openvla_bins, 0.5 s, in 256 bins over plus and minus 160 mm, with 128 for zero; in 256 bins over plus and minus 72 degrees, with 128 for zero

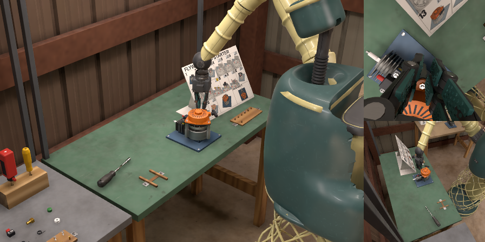R 93 -74 2406, 0 87 50, 97 12 -22, 15. Base. Camera 1279, 0 -86 -50

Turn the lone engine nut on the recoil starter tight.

129 126 132 128 128 128 31 128 128 128
